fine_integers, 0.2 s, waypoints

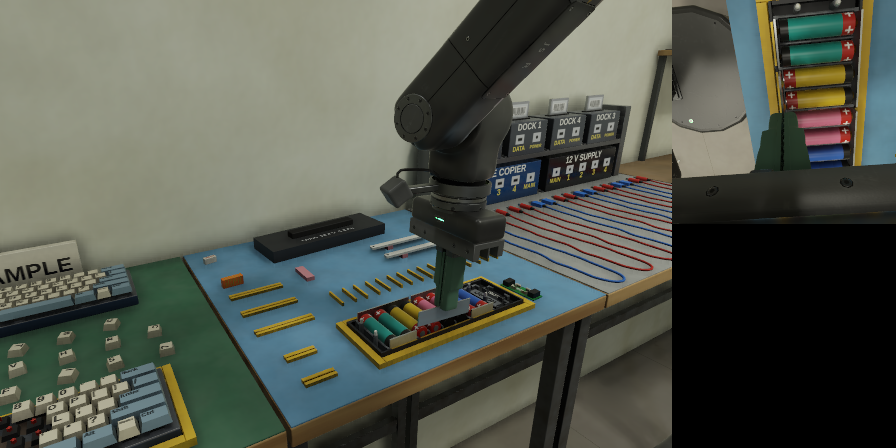R 390 44 54, 0 6 -100, 100 -1 0, 1. Base. Camera 17 410 337, 82 -46 -34, -50 -87 -2
39002,4425,5368,-21975,-21808,-634,51,0,0,0

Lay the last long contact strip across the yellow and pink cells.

38979,4245,4106,-22111,-21711,-657,0,-2,22,0
